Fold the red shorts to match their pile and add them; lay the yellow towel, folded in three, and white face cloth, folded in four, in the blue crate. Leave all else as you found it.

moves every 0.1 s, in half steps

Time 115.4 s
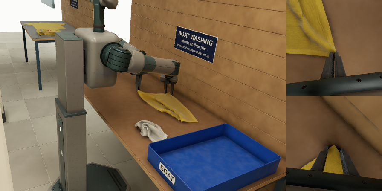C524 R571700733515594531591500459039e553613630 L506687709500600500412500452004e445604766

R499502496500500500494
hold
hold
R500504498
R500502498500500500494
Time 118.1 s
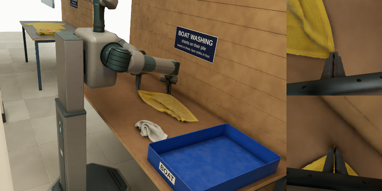C524 R571700733514594531591500459004e553614630 L506687709500600500412500452003e445604766

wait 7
R500486488502502500500 L500486498502502500500
R501468482504506499500 L502470500504504497500
R503444471506510499500 L504454499506506497500
R505426460506514501500 L504444499505508495500
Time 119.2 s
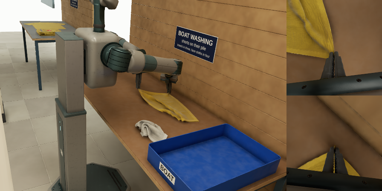C524 R571696731516593533590500456004e557610626 L506683710501600502411502454003e445602766

R506418454507518503500 L504438497507510495500
R508418452507520503500 L502440500509510494500
R509420450509520503500 L504444497509512494500
R511422447509520503500 L506446497509512494500
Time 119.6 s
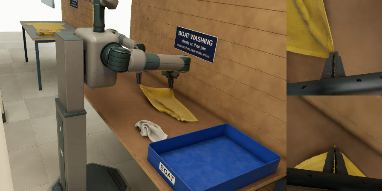C524 R572682723519592535584503446004e567601616 L507672710505600506409507460003e445597767

R512422445509520503500 L507446495509512492500
R512424443507520503500 L507448493509510494495
R512426441507520503500 L505448493509510494500
R512426441508520501500 L505446493509512494500
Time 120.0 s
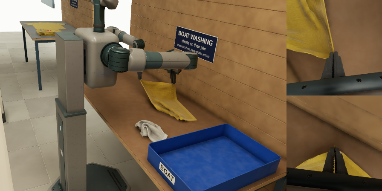C524 R575668713522590537577507437004e574593605 L508663709510599511407513467002e447592767

R512428441508520501500 L507444493509512492500e512462498
R509428439508520501500 L509444492509512492500
R509428439509522503500 L509442492509512494500
R507430438509522503500 L510440490509512494500
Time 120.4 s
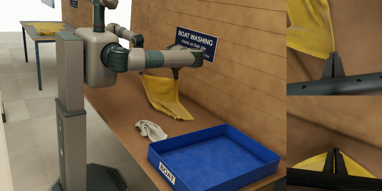C524 R577655703527588539568511428004e578586594 L510653709515598515405519475002e449585766

R507432436509522503500 L512438488509512494500
R504432432509522503500 L514438485509512492500
R502432431509522503500 L514436485509512492500
R500432431507522503500 L515436483509512492500
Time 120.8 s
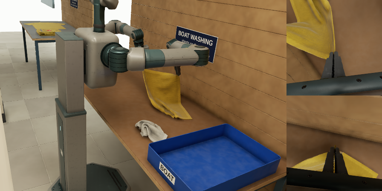C524 R578643691531586540558516420004e581580583 L512642707521596519404524483002e452578765

R500436431506520501500 L515434483509512492500
R500434431508520501500 L517434483509512492500
R498434431508522501500 L517432483511512492500
R494432434509522503500 L517432483511512494500
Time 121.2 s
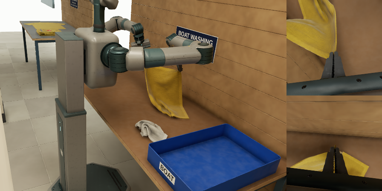C524 R578631679536584540547521414004e583574572 L515631704527594523405530492002e456571763

R493432436509522503500 L515430483511512494500
R491430439509522503500 L515430483509512494500
R489428441508522501500 L514430485509512492500
R488426443506520501500 L514428485509512492500e504452487
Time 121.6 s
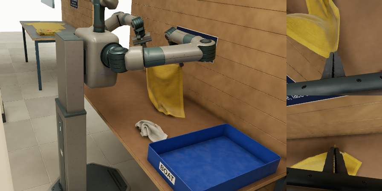C524 R576619668541582540535526410004e582567564 L518618701533591526406534501002e459563760

R486426444506520501500 L512426488509512492500
R484424446507520503500 L512424486509510492500
R484424446509520503500 L512422486507510495500
R486438458506516501500 L510438488507508495500
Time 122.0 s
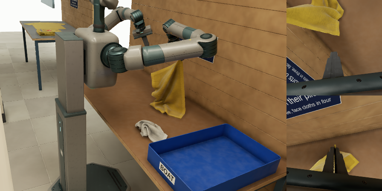C524 R574605659544581539524531408004e581560557 L521605699539588528408537509000e460553757

R491464473 L505464493e497476492
hold
hold
hold
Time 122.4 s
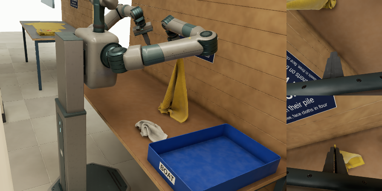C524 R573601655546580538520532407004e580557555 L522601698540587529408539512000e459550755

R498498498
hold
hold
hold
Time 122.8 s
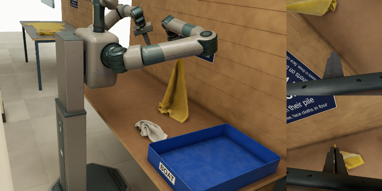C524 R573601655546580538521532407004e580557555 L522601698540587529408539512000e459550755

hold
hold
hold
hold
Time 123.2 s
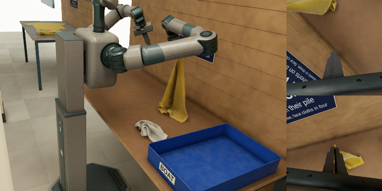C524 R573601655546580538521532407004e580557555 L522601698540587529408539512000e459550755

hold
hold
hold
hold
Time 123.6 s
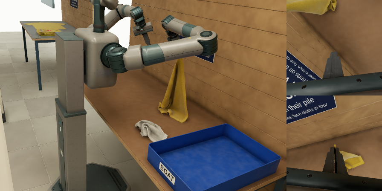C524 R573601655546580538521532407004e580557555 L522601698540587529408539512000e459550755

hold
hold
hold
hold
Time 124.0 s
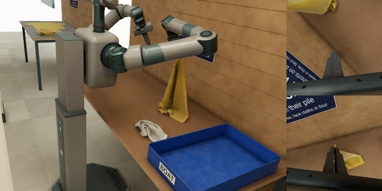C524 R573601655546580538521532407004e580557555 L522601698540587529408539512000e459550755

hold
hold
hold
hold
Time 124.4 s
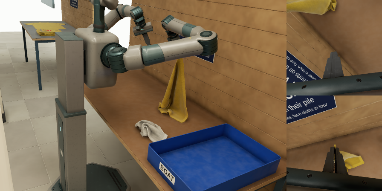C524 R573601655546580538521532407004e580557555 L522601698540587529408539512000e459550755

hold
hold
hold
hold
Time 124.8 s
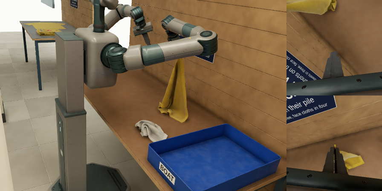C524 R573601655546580538521532407004e580557555 L522601698540587529408539512000e459550755

hold
hold
hold
L500498500494500501500
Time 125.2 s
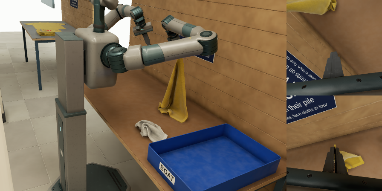C524 R573601655546580538521532407004e580557555 L522601698540587529408539512000e459550755

L502500502485498505510
L507506503475496507508
L509510504469496510512
L511516506465496510500
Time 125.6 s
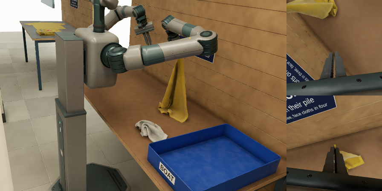C524 R573601655546580538521532407004e580557555 L523602699536591518407536505006e456554758

L514518508465496510510
L516524507465496508500
L516528507465496508504
L518532507463494511500
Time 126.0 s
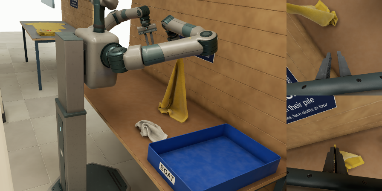C524 R573601655546580538521532407004e580557555 L526606701530595498405530495020e451563763

L518534507463494511505
L519536507463494511500
L519540507465496508504
L521542506465496508500
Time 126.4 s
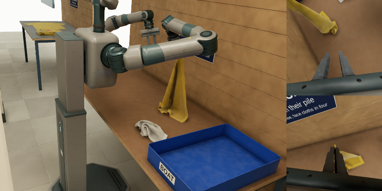C524 R573601655546580538521532407004e580557555 L530613702523594477403521486029e448573766

L521544506465496508505
L521546506463494511500
L522548508463494511504
L524550508463494511500e500552502
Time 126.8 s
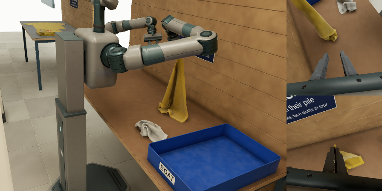C524 R573601655546580538521532407004e580557555 L534621704518588456403510480038e446584767

L525550506465494508507
L527552503470492505500
L530554499474488501508
L537560489479484498500
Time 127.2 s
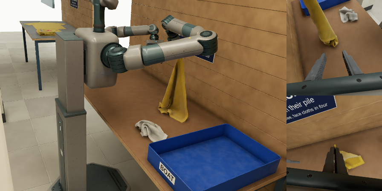C524 R573601655546580538521532407004e580557555 L539631705517578440403501474053e446593767

L545568480483480495508
L553576468484478493500
L560582463484478493506e518560487
L562580458484480493500e523558484
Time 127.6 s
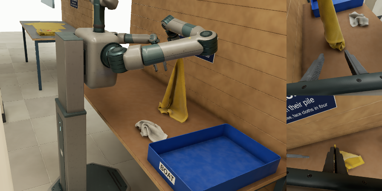C524 R573601655546580538521532407004e580557555 L548645700527571435408500462067e447604765

L558574459487482494503
L547562465491484496500
L534546474493488495500
L520526484
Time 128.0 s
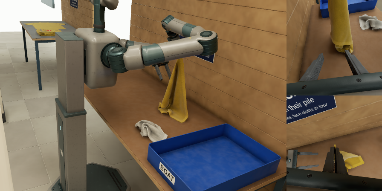C524 R573601655546580538521532407004e580557555 L558657694535565433412500453070e451612763

hold
hold
hold
R489508494494502503500 L496494501
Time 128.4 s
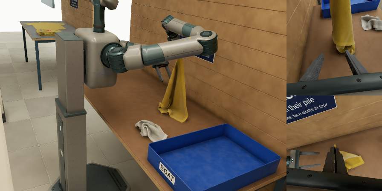C524 R573601655546580538521532407004e580557555 L559658694537564433412500452070e451614762

R478520492489504504500 L495494505502498502496
R463536488483504505500 L492492512505498503500
R454546484477506508500 L490490514507500503500
R450552481473506509500 L490490514507500503500
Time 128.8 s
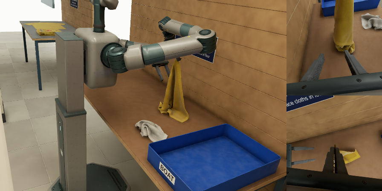C524 R566608653544586527517522404004e580556561 L558657696536567435412500452066e451612763

R448554481471506509500 L490490514507500503495
R448556481471506509500 L492490514505500503500
R446558481472506511500 L492490514505500505500
R448558481476506512500 L494492511507500505500
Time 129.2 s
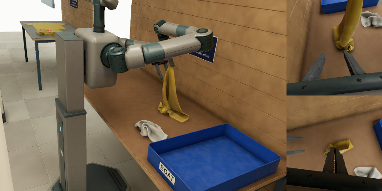C524 R557619651539592510513506401004e579557572 L556656698535569437412500452061e450610763

R448558481482504513500 L494492509507500505497
R448558481489504516500 L493494507509500503500
R445560479495504517500e506534513 L495492507509500503500
R444562482497504519500e508544511 L495492505507500505500
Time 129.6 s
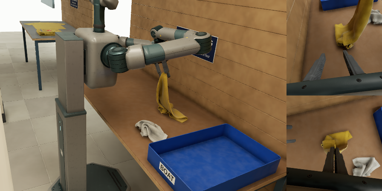C524 R548630648530595504510500401004e579562578 L556655701533573441413500452058e451607764

R444564482497504519500e510550508 L495492505507500505497
R444564482498504521500e509556506 L495494507507500505500
R444564482497504519500e509556506 L497494507509500504500
R444566482499504518500e507556505 L497494507509500504500
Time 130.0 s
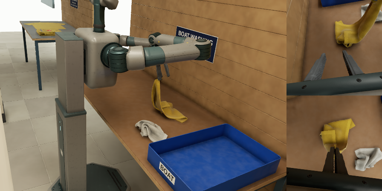C524 R538642645519598502508500400004e581571580 L555654702531577444413500451055e452604764

R444566482499502518500 L497494505509500504497
R444566482500502520500 L497494505507500505500
R444564482498504521500 L497494505507500503500
R444564482497504519500 L496494503507500503500
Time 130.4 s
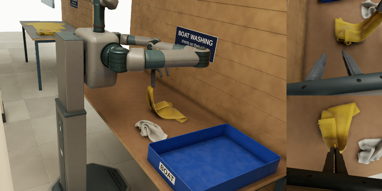C524 R528654642507600501506500400004e582582581 L555653703529580447413500451052e453602764

R444562482497504519500 L496494503509500504497
R444562482499504516500 L498494502509500504500e516480497
R445562479501504514500 L500494502509500504500
R445560479500504512500 L500496502509500504500
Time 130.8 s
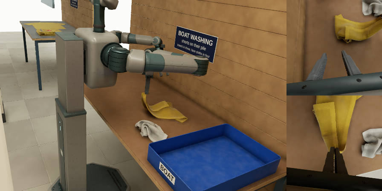C524 R518665639497600500504500400004e582593582 L555653704527583452413500451049e455599764

R445560479500506510500 L498494502509500506500
R443560480500506510500 L498496500509500506500
R443560480500504510500 L498494500509500506497
R445560479500504512500e487562498 L500496502511500504497
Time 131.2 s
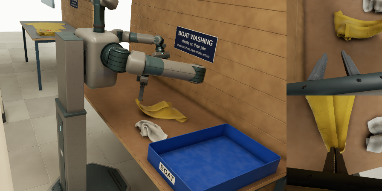C524 R508677636491600500501500400004e580605583 L554652705524587457413500452046e458596763

R445558479500504512500 L500496502511500504500
R448554481500504510500 L500496500509500504500
R452548482500504510500 L500494498509500504500
R461538487501504508500
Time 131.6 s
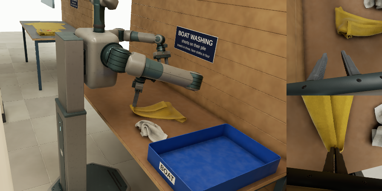C524 R499686633484599500499500400004e578616583 L555652705522590462413500451046e460594762

R472528489501504506500 L500498498505500503500
R484516491
R493506495
hold
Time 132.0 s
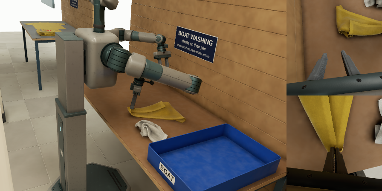C524 R497689632483598501498500400004e576621582 L555652706520591463413500451046e461593762

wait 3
R500500498
hold
hold
R498500500
hold
hold
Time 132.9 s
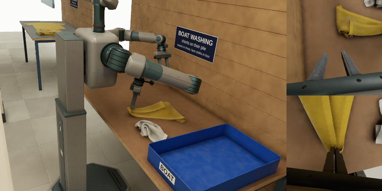C524 R497690633483598501498500400004e576621582 L555652706520591463413500451046e462593762

hold
hold
R499498496 L501500482502496502500
L502506465507492503497
L504512442509488506500
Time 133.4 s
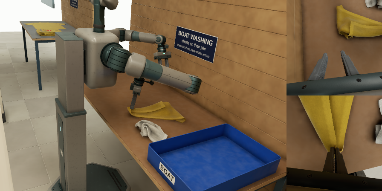C524 R497690632483598501498500400004e576621582 L555653702520592465414500449043e463593761

L506518430512484508500
L506522422512482508500e561490469
L504526420512482508497e565492464
L500528421512482510500e564496462
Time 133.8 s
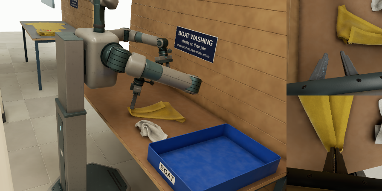C524 R497690632483598501498500400004e576621582 L556657689519595474420499440040e473591756

L498530423512482510500e567496457
L497532425512482510500
L499532427512482508496
L495532428512482508500
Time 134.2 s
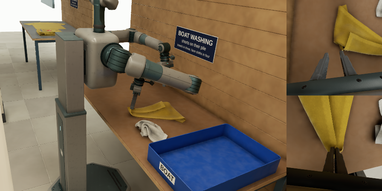C524 R497690632483598501498500400004e576621582 L556663675515597484428500431036e485591748

L491536428512482510500
L490538431512482510500
L490540431510482512500
L488544433510480512500
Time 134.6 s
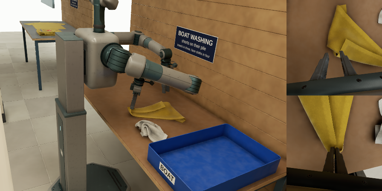C524 R497690632483598501498500400004e576621582 L554671663510599492436500423036e496593737

L486546435508480513497
L485546442508482513500
L485544448508484511500
L486536458508486509500
